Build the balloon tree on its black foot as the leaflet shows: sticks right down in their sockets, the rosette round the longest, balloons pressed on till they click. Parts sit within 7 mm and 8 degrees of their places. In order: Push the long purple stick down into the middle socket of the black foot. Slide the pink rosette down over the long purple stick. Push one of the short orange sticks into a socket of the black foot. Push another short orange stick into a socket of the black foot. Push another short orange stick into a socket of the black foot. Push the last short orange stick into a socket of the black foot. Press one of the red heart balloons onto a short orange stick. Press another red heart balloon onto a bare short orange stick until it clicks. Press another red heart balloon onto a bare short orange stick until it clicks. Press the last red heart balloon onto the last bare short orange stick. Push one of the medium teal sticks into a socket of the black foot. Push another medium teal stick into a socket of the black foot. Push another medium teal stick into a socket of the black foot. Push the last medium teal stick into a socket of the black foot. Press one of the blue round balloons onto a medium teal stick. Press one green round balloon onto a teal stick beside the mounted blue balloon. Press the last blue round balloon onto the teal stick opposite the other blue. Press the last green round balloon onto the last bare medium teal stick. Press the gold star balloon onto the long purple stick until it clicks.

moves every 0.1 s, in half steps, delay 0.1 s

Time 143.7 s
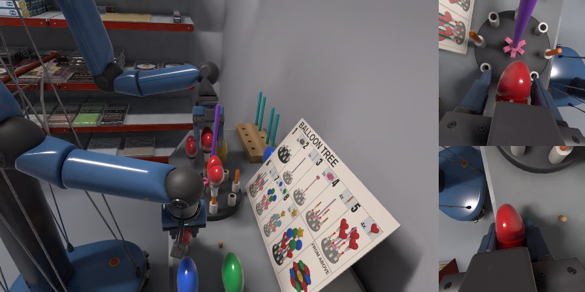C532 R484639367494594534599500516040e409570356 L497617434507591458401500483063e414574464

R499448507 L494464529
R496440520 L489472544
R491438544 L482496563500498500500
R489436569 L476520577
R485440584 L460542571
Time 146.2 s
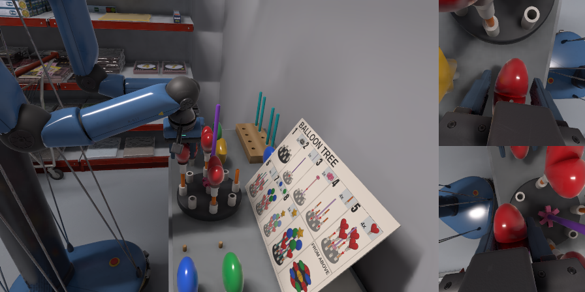C532 R478613415494594533599500516044e407570370 L481639456507591459401500484063e399576467

R500516500
R500516500
R499516498
R500516500
R500518500
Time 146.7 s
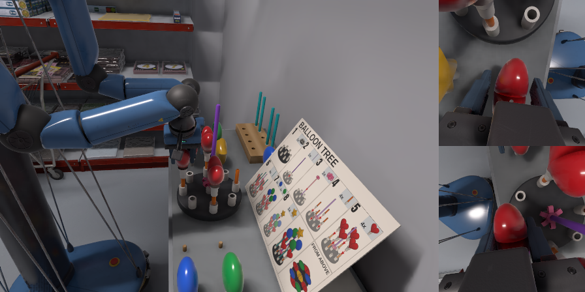C532 R478617415494594533599500516044e406570370 L481639456507591458401500484063e399576467

R501520497
R501526497
R501532497
R499534498
R499520498
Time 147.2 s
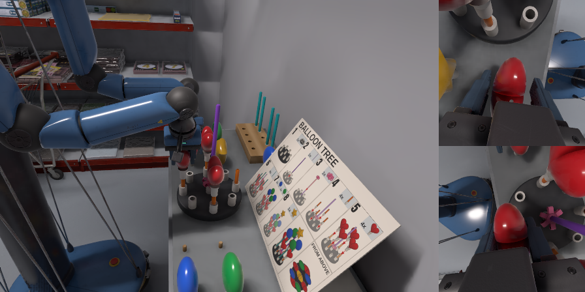C532 R478618415495594534599499517044e407570370 L480639456507591458401500484063e399576467

R497502499499500503500
R497498499
hold
hold
hold
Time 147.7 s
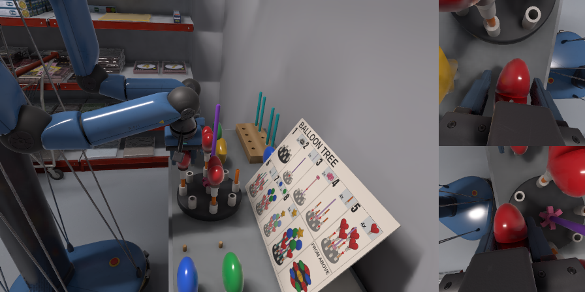C532 R478618415494594534599500516044e406570370 L481639456507591458401500484063e399576467

R497500499500500500514 L498498501500500500475
L500500500
hold
hold
R500498500
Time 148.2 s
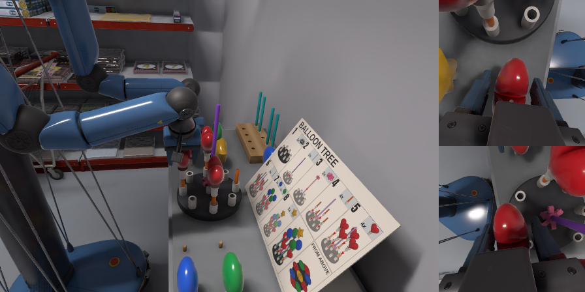C532 R478618415495594534599500516058e406570370 L481639456507591458401500484056e399576467

hold
hold
hold
R501490497 L500490500
R502474490 L500472500500500500496
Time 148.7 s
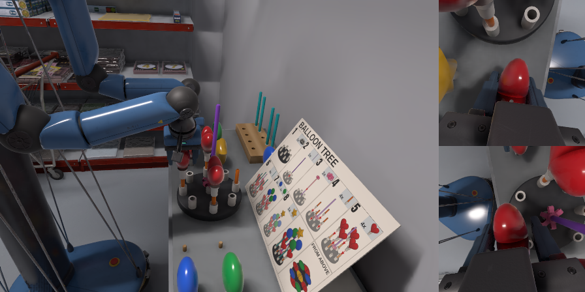C532 R478618415494594534599500516058e406570370 L481639456507591458401500484041e399576467

R503460479 L503454503
R507454466 L510442508
R511466447500502500500 L526432519
R517486422501504502500 L545426530
R521506407503504501500 L560426534
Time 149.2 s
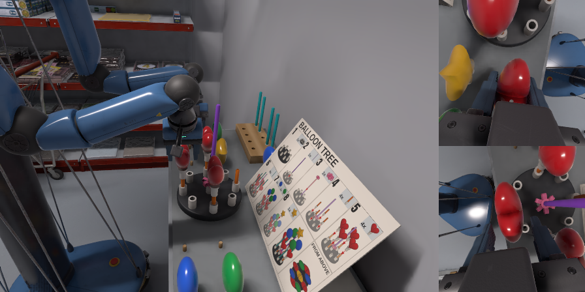C532 R480608405495594534599500515058e407570368 L485624459507591459401500483044e401576467

R523522402503504501500 L572430527
R522534400503504501500 L573436502
R522538400503504501500 L571440472
R521540402502504499500 L563452445
R520540405502504499500 L557464423
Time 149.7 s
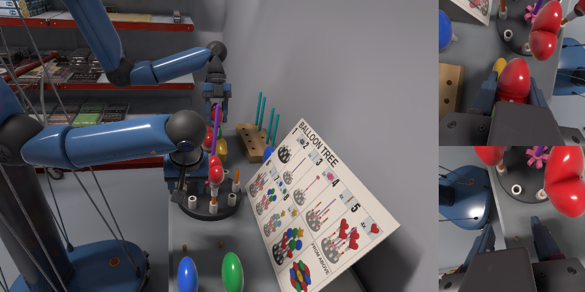C532 R485616378495592538599500512058e408570359 L504606459507591459401500484044e421572471

R517536417 L551478409
R513528437500502500500 L544488403
R509516463 L540494400
R502506486 L538500399
L531510409
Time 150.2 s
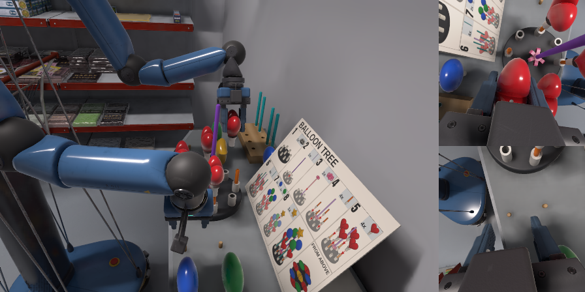C532 R488623361496592539600500510058e412568353 L516602432506591459401500484044e434567464

L525522425
L517532446
L509540472
L503534492
L500516500
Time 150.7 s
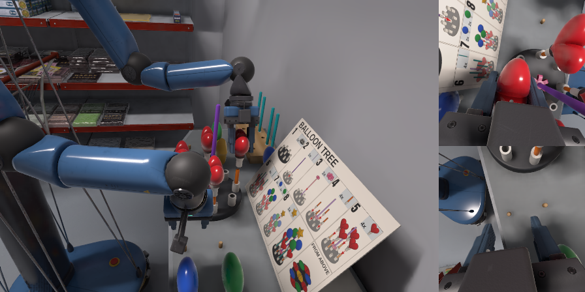C532 R488623361496592539600500510058e412568353 L521609417507591459401500484044e439563457

hold
hold
hold
L496502500
L493506499
L496510500
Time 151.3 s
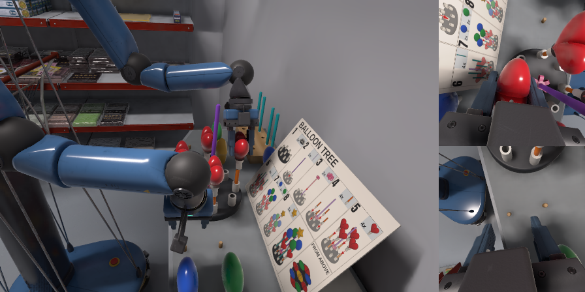C532 R488623361496592539600500510058e412568353 L521611417507591458401500484044e439564457

L498514501
L500516500
L500516500
L502516499
L502516499
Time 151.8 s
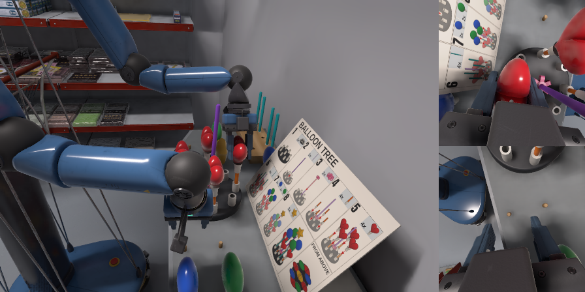C532 R488623361496592539600500510058e412568353 L520615417507591458401500484044e438564457

L502516499
L500516500
L501522502
L501528502
L501536502
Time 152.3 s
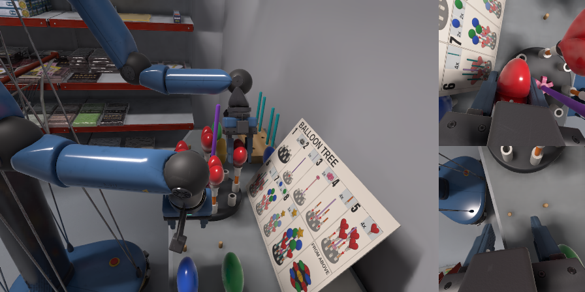C532 R488623361496592539600500510058e412568353 L520617417507591458401500484044e439563457

L500536500
L500520500
L499504498
L499500498
hold
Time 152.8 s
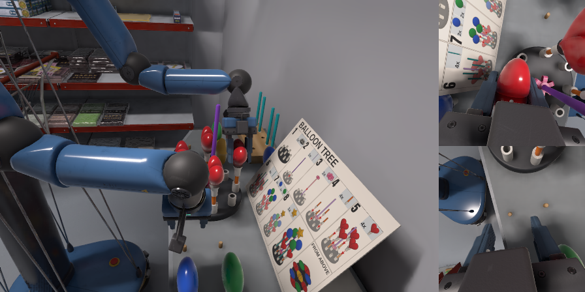C532 R488623361496592539600500510058e412568353 L521618417507591459401500483044e438564457

hold
hold
L499502498499500498514
hold
hold
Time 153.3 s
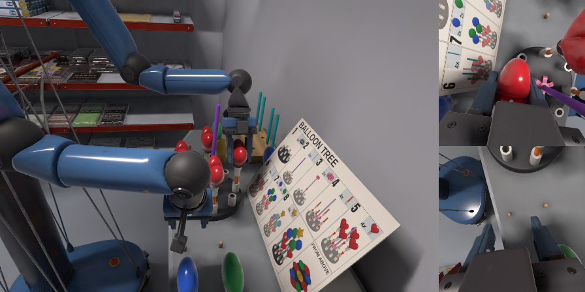C532 R488623361496592539600500510058e412568353 L520618417507591459401500484044e438564457

hold
hold
hold
hold
hold
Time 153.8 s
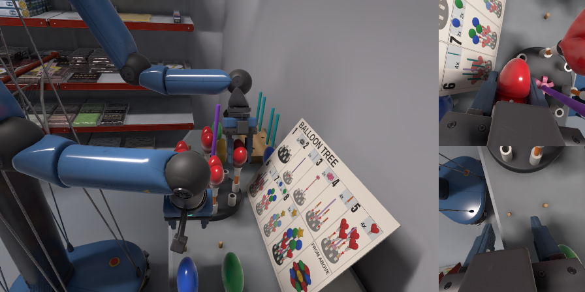C532 R488623361496592539600500510058e412568353 L521618417507591459401500484045e438564457

L500500500
hold
L499496503
L497482508
L496466515
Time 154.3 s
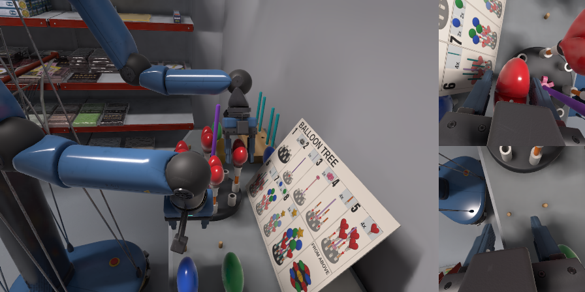C532 R488623361496592539600500510058e412568353 L521618417507591458401500484058e438564457

L497456523498498501500
L498450534498496501500
L502446552498490501500
L506446567496484500500
L521458580495476498500
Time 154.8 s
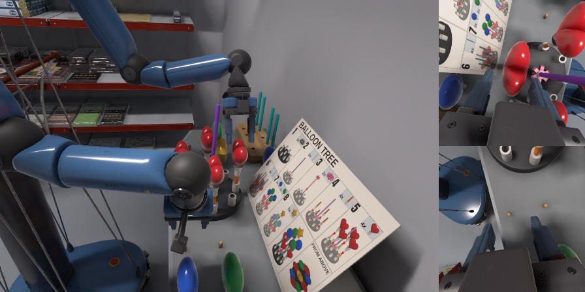C532 R488623361496592539600500510058e412568353 L521604427509590457402500478058e437565460

L539472586495472498500
L553484588492470497500
L558492588492468497500
L560494589494468496500
L561496586494468496500
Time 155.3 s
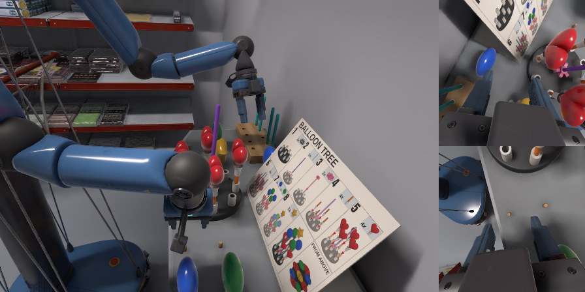C532 R488623361496592539600500510058e412568353 L534598451523587456412499452058e441563469

L561496586495468494500
L561498586495468494500
L559506576496472495500
L557516562498474495500
L548530538498480496500
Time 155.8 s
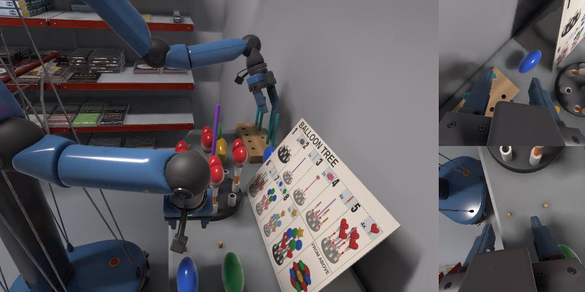C532 R488623361496592539600500510058e412568353 L551599473539583460429499429058e450556478

L539542513499488498500
L529542496
L520534486
L510518489
hold
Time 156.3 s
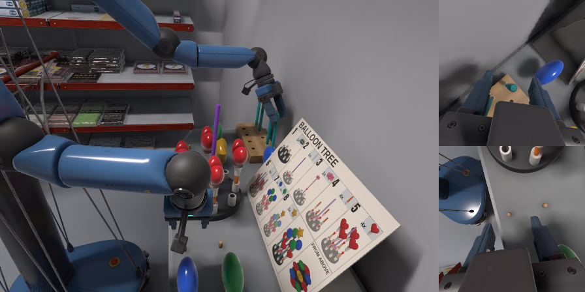C532 R488623361496592539600500510058e412568353 L560609474543582462435499424058e457548480

hold
hold
L498500501500500500460
L500500500500500500460
L500500500500500500460
hold
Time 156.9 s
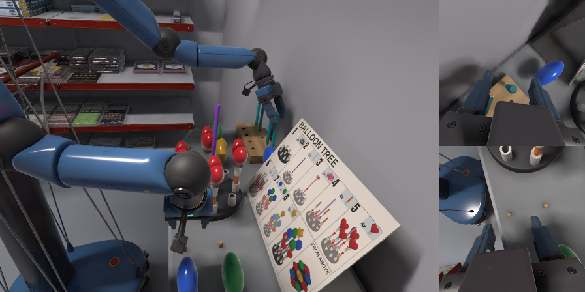C532 R488623361496592539600500510058e412568353 L560609474543582462435499424058e457548480

hold
L500498500500500500460
L500498500500500500469
hold
hold
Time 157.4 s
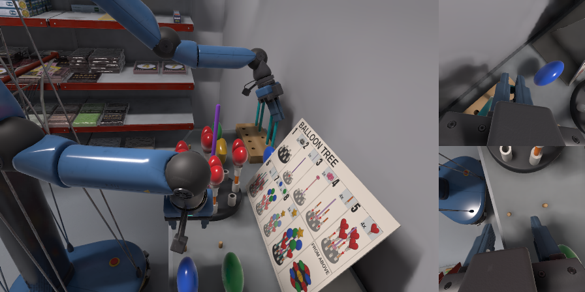C532 R488623361496592539600500510058e412568353 L560609474543582462435499424011e458548480

hold
L500496500
L500480500
L498464501
L497452499
L493446494500502500500
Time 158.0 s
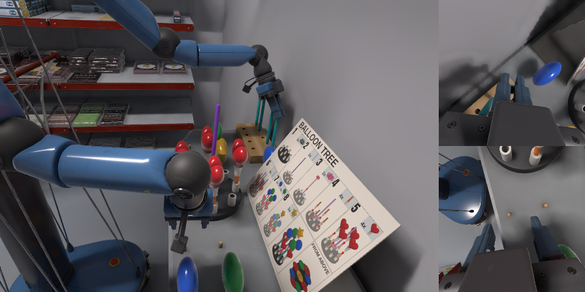C532 R488623361496592539600500510058e412568353 L560605474543582463435499424010e457549479

L480444480501508502500
L464448464503516501500
L448454443503524503500
L436464426502532504500
L440474411502536504500
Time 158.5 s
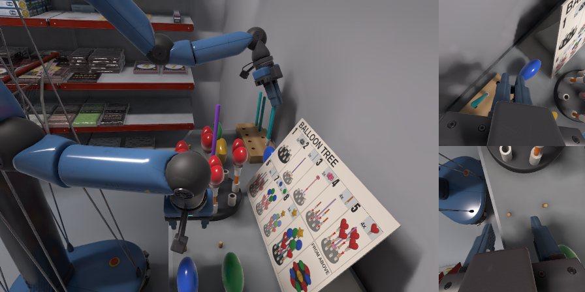C532 R488623361496592539600500510058e412568353 L553590467538583460427500432010e452554476

L449482402501536502500
L463488394498536501500
L474494389496536500500
L483494389495534498500
L484494388495534498500
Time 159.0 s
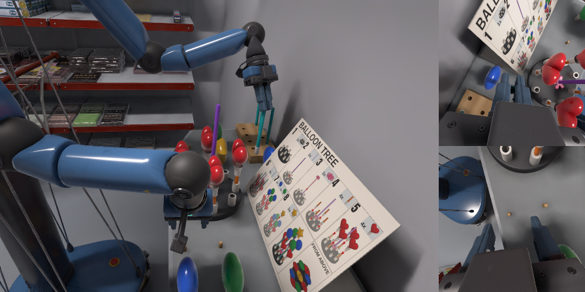C532 R488623361496592539600500510058e412568353 L539586440522584450409500459010e449557467

L483496389495534498500
L481496390493534499500
L472496396493534499500
L461498406496534500500
L446502430499534498500
